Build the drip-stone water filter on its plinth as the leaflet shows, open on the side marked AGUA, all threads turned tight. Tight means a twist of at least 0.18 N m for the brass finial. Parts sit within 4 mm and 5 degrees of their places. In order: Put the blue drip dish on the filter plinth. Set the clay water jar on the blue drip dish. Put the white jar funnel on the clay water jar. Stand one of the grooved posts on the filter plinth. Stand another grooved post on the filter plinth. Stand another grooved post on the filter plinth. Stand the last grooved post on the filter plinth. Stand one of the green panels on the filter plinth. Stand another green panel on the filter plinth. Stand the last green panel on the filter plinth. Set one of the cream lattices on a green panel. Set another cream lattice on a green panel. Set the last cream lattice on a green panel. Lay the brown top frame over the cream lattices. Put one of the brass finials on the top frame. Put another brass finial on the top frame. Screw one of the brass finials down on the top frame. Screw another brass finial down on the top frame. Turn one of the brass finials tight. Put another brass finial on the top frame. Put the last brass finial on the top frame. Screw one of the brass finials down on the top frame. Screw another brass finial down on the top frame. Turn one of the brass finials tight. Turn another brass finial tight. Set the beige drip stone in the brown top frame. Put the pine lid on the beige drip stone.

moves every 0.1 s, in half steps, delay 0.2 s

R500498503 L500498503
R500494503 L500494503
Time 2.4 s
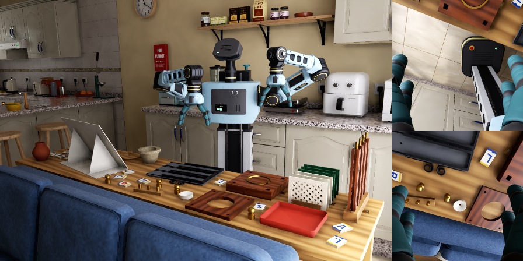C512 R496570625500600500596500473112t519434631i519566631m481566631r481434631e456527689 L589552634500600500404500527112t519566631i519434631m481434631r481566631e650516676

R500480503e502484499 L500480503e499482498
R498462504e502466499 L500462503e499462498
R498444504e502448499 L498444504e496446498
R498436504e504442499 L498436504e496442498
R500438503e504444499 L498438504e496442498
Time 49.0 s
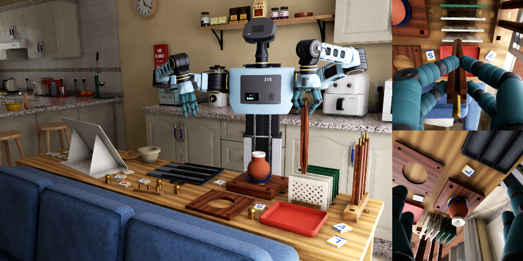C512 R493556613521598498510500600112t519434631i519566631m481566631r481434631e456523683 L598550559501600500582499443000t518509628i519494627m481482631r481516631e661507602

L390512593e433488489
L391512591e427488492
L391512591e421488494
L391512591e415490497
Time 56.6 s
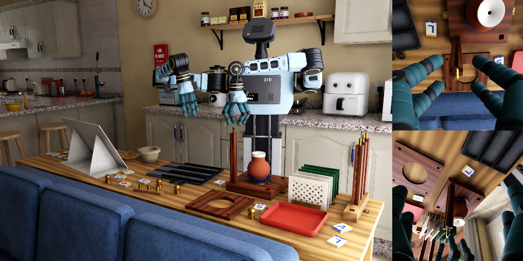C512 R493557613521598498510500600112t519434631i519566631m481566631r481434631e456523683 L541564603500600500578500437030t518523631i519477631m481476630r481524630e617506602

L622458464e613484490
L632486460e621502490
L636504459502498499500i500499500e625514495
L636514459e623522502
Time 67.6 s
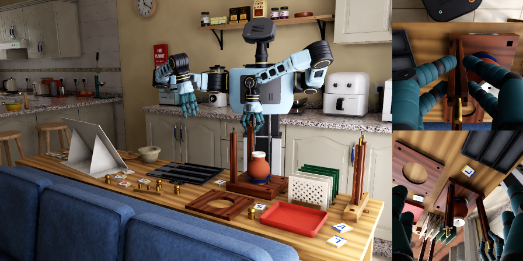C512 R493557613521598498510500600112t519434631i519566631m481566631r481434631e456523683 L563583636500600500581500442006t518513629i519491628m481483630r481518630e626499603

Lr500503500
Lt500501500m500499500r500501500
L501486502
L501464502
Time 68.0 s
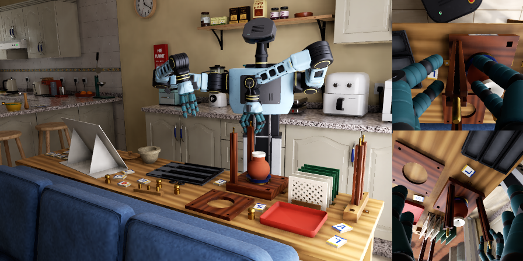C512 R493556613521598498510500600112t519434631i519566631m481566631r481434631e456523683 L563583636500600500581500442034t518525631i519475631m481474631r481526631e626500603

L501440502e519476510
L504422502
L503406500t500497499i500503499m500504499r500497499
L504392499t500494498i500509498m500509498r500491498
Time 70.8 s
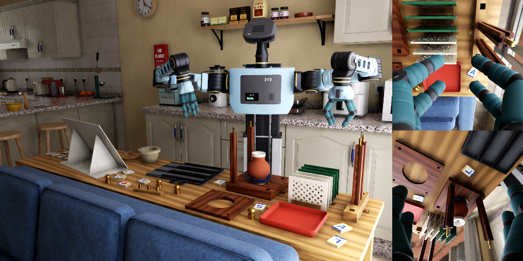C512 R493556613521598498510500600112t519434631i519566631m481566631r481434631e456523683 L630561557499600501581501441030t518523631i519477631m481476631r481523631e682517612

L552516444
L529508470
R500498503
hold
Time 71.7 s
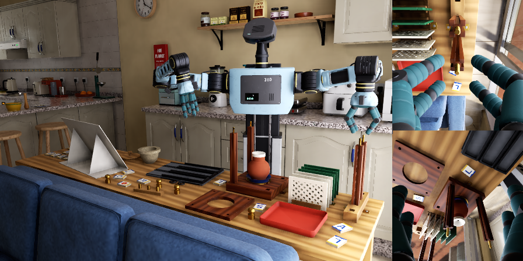C512 R493556613521598498510500600112t519434631i519566631m481566631r481434631e456523683 L644565541500600500581500441030t518523631i519477631m481476631r481523631e679518609

hold
L501518507
L501540510501500502500
L501564510
L501578507t500494500i500505500m500506500r500495500
L502576506t500498500i500502500m500502500r500499500
L503564503t500496499i500507498m500507498r500493498
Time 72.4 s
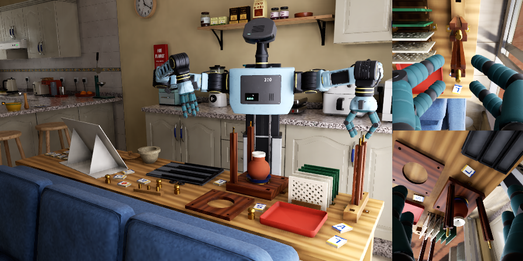C512 R493556613521598498510500600112t519434631i519566631m481566631r481434631e456523683 L644570542500600500581500441030t518523631i519477631m481476631r481523631e680520610

L503540503t500495500i500504500m500505500r500496500
L500520503t500496500
Lt500496501i500502501m500498501r500502501
Lt500497500i500504500
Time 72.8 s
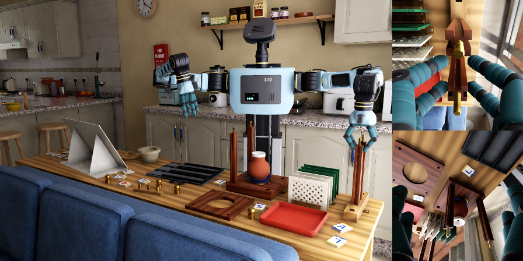C512 R493556613521598498510500600112t519434631i519566631m481566631r481434631e456523683 L644582542500600501581501441019t518518631i519482630m481482630r481519630e681524610

Lt500499499i500502499m500504499r500497499
Lt500495498i500507497m500512497r500490497
Lt500493497i500511496m500516495r500485495
hold
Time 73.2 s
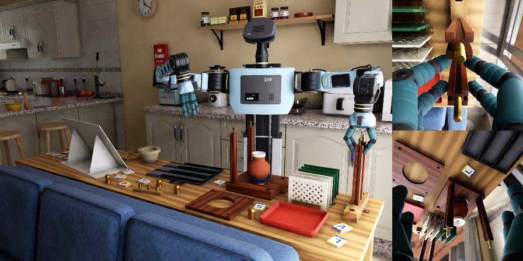C512 R493556613521598498510500600112t519434631i519566631m481566631r481434631e456523683 L644583542500600500581501442012t518514631i519486631m481481631r481520631e681524610

hold
hold
L500496503t500501501i500498501m500509497r500490497
Lt500504502i500494502m500505498r500495499
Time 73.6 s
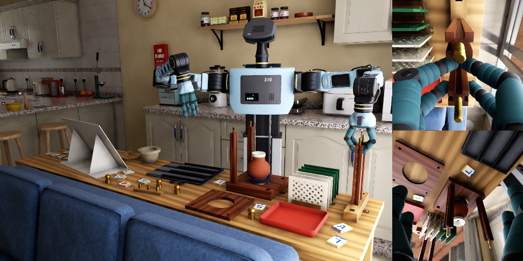C512 R493556613521598498510500600112t519434631i519566631m481566631r481434631e456523683 L644583542500600500581501441000t518508628i519494627m481484631r481518631e681524610

Lt500502501i500496501m500507498r500492498
Lt500498499i500503499m500512496r500487496
Lt500496498i500506498m500514495r500485495
Li500506498r500486495
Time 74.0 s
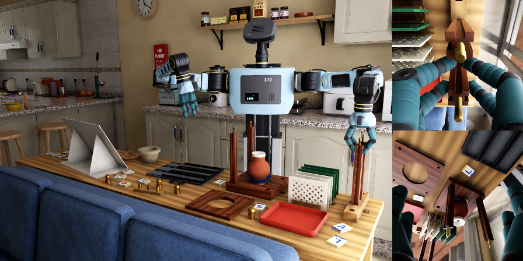C512 R493556613521598498510500600112t519434631i519566631m481566631r481434631e456523683 L644583542500600500581501441004t518511630i519490629m481484631r481519631e681524610

hold
L500484503t500501501i500499501m500510497r500490497
L501462502499498498500t500504502i500494502m500505498r500495499e495484497
L501432502e493474498
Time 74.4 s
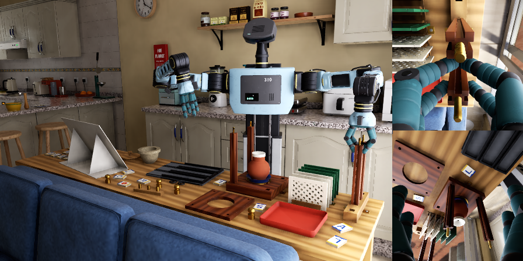C512 R493556613521598498510500600112t519434631i519566631m481566631r481434631e456523683 L644583542500600500581501441000t518508628i519494628m481484631r481518631e681524610

L500404503t500500499i500500499m500510496r500490496e492468499
L492384507t500495498i500506497m500514495r500486495e486464496
L482372513m500514495r500486495e480456496
L461378523t500497499
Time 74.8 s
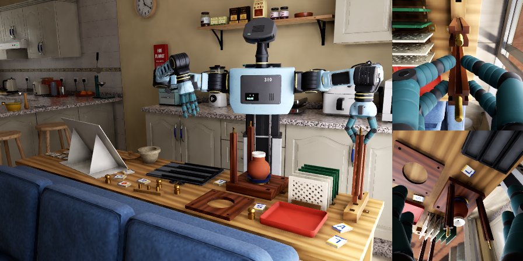C512 R493556613521598498510500600112t519434631i519566631m481566631r481434631e456523683 L644571542500600500582500442003t518510629i519491629m481484631r481518631e681521610

L435392538
L410418552t500504501i500495502m500505498r500495498
L392448562
L382474568t500502501i500497502m500507498r500493498e467476486
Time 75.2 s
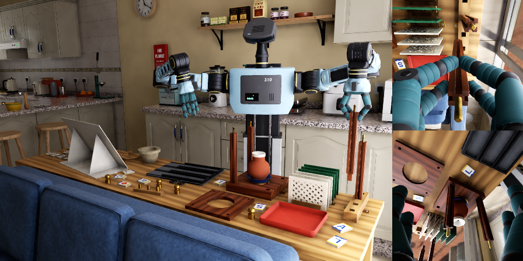C512 R493556613521598498510500600112t519434631i519566631m481566631r481434631e456523683 L637552546500600499582500442000t518508628i519494627m481484631r481518631e678514610

L379490571t500497499i500504499m500513496r500487496e463478485
L377500572t500496498i500507497m500514495r500486495e457480481
L377504572r500486495e450484479
L376504573e444484477
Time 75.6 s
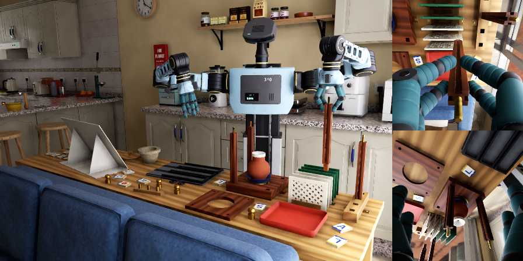C512 R493556613521598498510500600112t519434631i519566631m481566631r481434631e456523683 L618547556501600499582499442000t518509629i519492629m481484631r481518631e673510608

L376504573t500501501i500498501m500510497r500490497e435484477
L377510572t500504502i500494502m500505498r500495498e428484478
L377518572e424488479
L384536568t500499500i500501500m500510496r500490497e424496479
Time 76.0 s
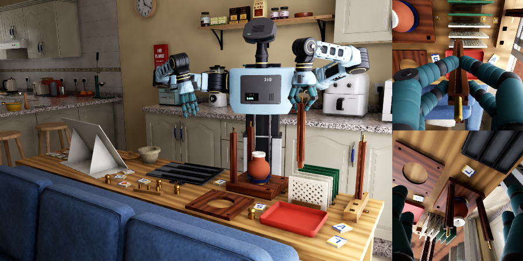C512 R493556613521598498510500600112t519434631i519566631m481566631r481434631e456523683 L599547566501600499582499442000t518508628i519494628m481484631r481518631e664506604

L396562561t500495498i500507497m500514494r500486495e429508479
L418584549m500514495
L447600533t500498499i500504498r500486495
L472598519t500501501i500499501m500509497r500490497
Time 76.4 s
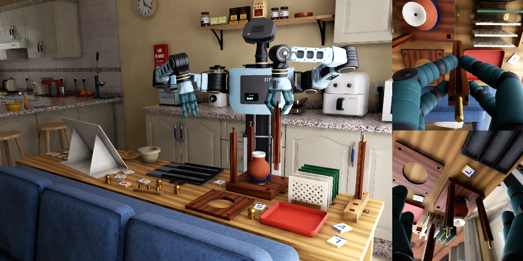C512 R493556613521598498510500600112t519434631i519566631m481566631r481434631e456523683 L578554578501600499582498442000t518508628i519494628m481484631r481518631e652505601

L491586511t500504502i500494503m500505499r500495499
L500562506i500495502
L501534504t500500499i500500499m500510497r500490497
Lt500496498i500506497m500514495r500485495
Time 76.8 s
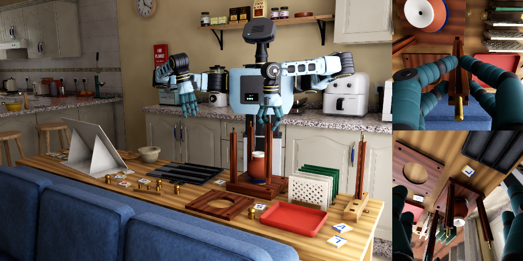C512 R493556613521598498510500600112t519434631i519566631m481566631r481434631e456523683 L572568581501600500582499442000t518509629i519492628m481484631r481518631e647511598

Lm500514494
hold
Lr500486495
Lt500501501i500499501m500509497r500490497
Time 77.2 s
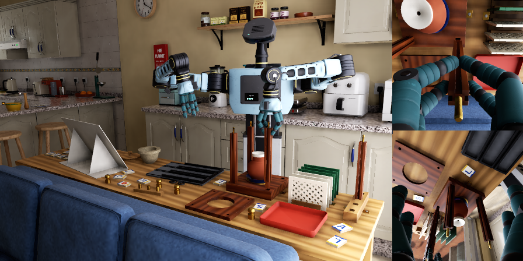C512 R493556613521598498510500600112t519434631i519566631m481566631r481434631e456523683 L572573581500600500582500442000t518508628i519494627m481484631r481518631e647513597

Lt500504501i500494502m500505498r500495498
L506500500t500502501i500496502m500507498r500493498
Lt500498499i500503499m500512495r500488495
Lt500496499i500506498m500514495r500486495
Lr500486495
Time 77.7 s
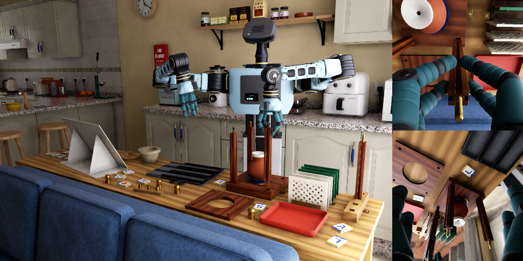C512 R493556613521598498510500600112t519434631i519566631m481566631r481434631e456523683 L572573581500600500582500442004t518511629i519491629m481484631r481518631e647513597

Lt500498499
Lt500501500i500499500m500509497r500490497
Lt500504501i500494501m500505498r500495498
Li500495501
L502498506500502500500t500499500i500501500m500510497r500490497
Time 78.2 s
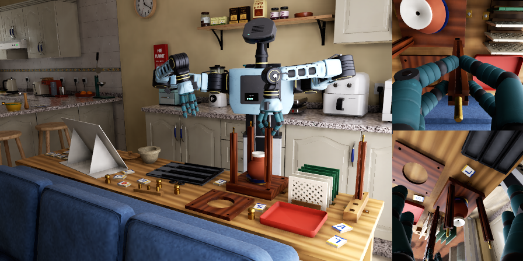C512 R493556613521598498510500600112t519434631i519566631m481566631r481434631e456523683 L572573581500600500582500442000t518508629i519494628m481484631r481518631e647513597

L504498507500504500500t500496498i500506497m500514494r500486495
L504500507
L502504506i500504498m500514495
L503510503t500499500e497498500
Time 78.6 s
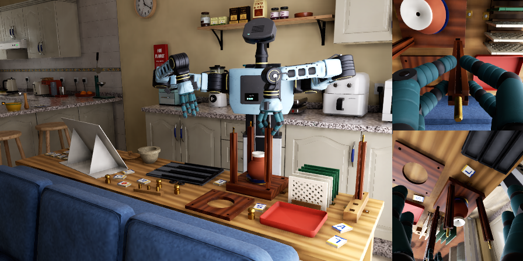C512 R493556613521598498510500600112t519434631i519566631m481566631r481434631e456523683 L572573581500600500581500441000t518509629i519492628m481484631r481518631e647513597

L503516503t500504502i500494503m500505499r500495499
L503524500
L503534500t500502501i500497502m500507498r500493498
L503538497t500497498i500505498m500512495r500487495
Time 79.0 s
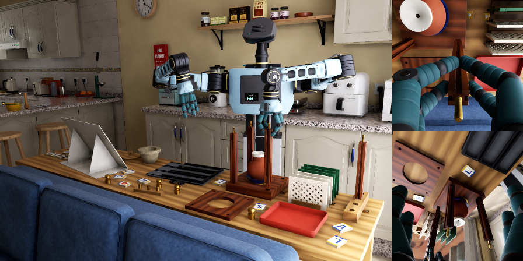C512 R493556613521598498510500600112t519434631i519566631m481566631r481434631e456523683 L572575582500600500581500441000t518509629i519493627m481484631r481518631e647513597

L503536497t500495498i500507497m500514494r500485495
L503524500r500486495
Lt500498500
Lt500501501i500499501m500509497r500490497
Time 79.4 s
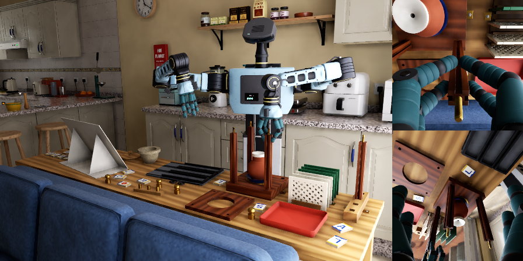C512 R493556613521598498510500600112t519434631i519566631m481566631r481434631e456523683 L573580581501600500581500441001t518509629i519492628m481484631r481518631e647515596

Lt500504501i500495502m500505498r500495498
Lt500503501i500497501m500507498r500493498
Lt500498500i500503499m500512496r500488496
L503498500t500499499i500502499m500510496r500489496
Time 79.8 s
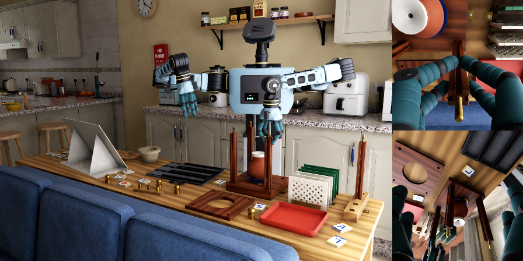C512 R493556613521598498510500600112t519434631i519566631m481566631r481434631e456523683 L573582581501600500581500441000t518509629i519492628m481484631r481518631e647516596

L503494500t500506501i500494501m500502498r500496498
Lt500514502i500484503m500493500r500505500
L503494500t500515502i500483503m500491500r500508500
Lm500491500r500508500
